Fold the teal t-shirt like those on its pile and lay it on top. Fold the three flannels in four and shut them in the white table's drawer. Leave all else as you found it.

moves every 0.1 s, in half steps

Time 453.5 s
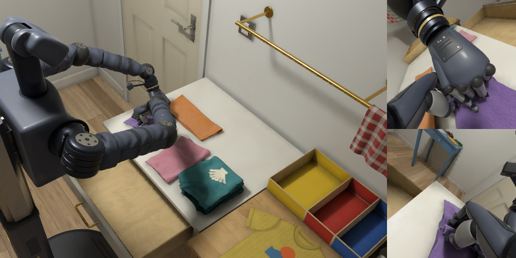C544 R459820578500600501436500577006t513529625i521549625m502550625r487547622l472589609e488745488 L476820592501600500436501577005t518469625i524450626m504448626r487453622l472451610e396738592

Li495516493
L500508503
hold
Li497517492
L500506503
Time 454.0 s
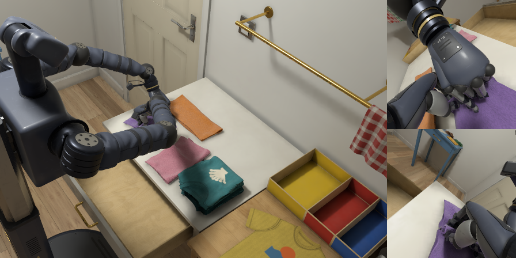C544 R459820578500600501436500577005t513529625i521549625m502550625r487547622l472589609e488745488 L476820592501600500436501577004t517469626i521449626m505449626r487453622l472451610e396738592

hold
hold
R503510497
hold
hold
R504508499
hold
L501508504
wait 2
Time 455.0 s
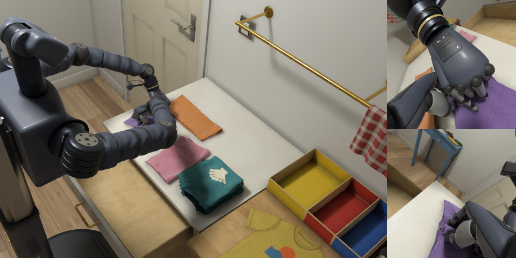C544 R459820578500600501436500577005t512529624i521549625m502550625r487547622l472589609e488745488 L476820592501600500436501577004t517468625i520448626m505449626r487453622l472451610e396738592

hold
R503506497 L500504503
R503500497 L498500504500500503500
R503496497e502508493 L500496506
R503492497e502508493 L500490503
